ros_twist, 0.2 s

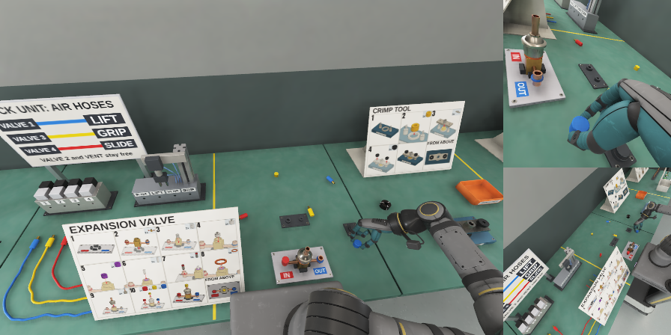R 288 -221 70, -27 31 -91, 75 66 0, 9, tips 13 24 105, 13 55 105, 6 37 57. Base. Camera 19 149 738, 69 -7 -72, -11 -99 0

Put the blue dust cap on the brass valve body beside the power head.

twist: {linear: {x: 0.002, y: -0.009, z: -0.003}, angular: {x: 0.00, y: 0.00, z: 0.00}}
gripper: {position: 0.000}
thumb: {thumb_x: 0.000, thumb_y: 0.000, thumb_z: 0.000}
index: {index_x: 0.000, index_y: 0.000, index_z: 0.000}
middle: {middle_x: 0.000, middle_y: 0.000, middle_z: 0.000}
cmd_vel: {linear: {x: -0.016, y: 0.081}, angular: {z: 0.00}}
